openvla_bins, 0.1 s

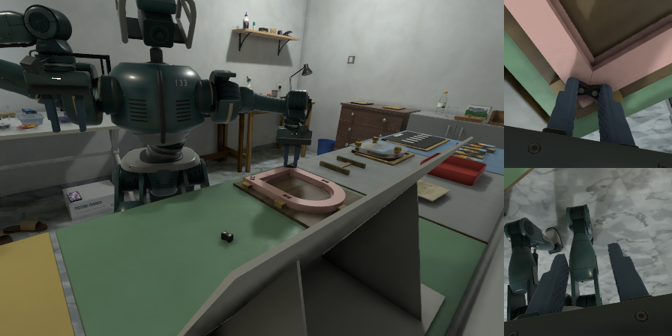R -423 -97 600, -6 93 36, -93 8 -36, 41. L 129 -15 874, -5 93 36, -100 -7 4, 21. Base. Camera 337, 6 -93 -36

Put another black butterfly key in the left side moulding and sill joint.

128 128 128 128 128 128 95 128 128 128 128 128 128 84 128 128 128
